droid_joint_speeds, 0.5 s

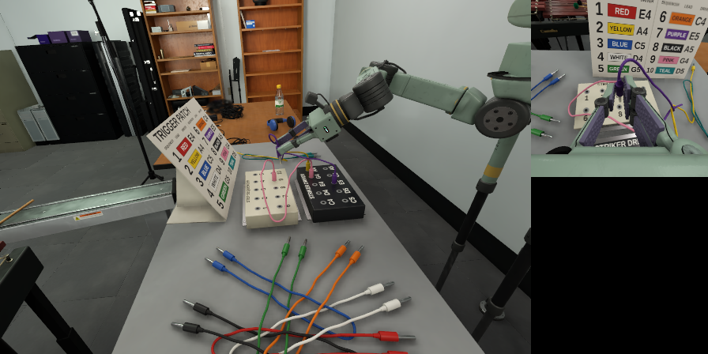R joints 34 102 -82 117 -132 82 75, 814 199 188, 84 6 -54, 14 -98 12, 13. Torso joints 600. Base. Camera 712 815 447, 22 -84 -49, -97 -22 -6

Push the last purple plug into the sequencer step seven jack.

[-0.20, -0.18, -0.25, -0.01, -0.42, 0.12, 0.47, 1.00, 0.000, 0.000, 0.000, 0.000]
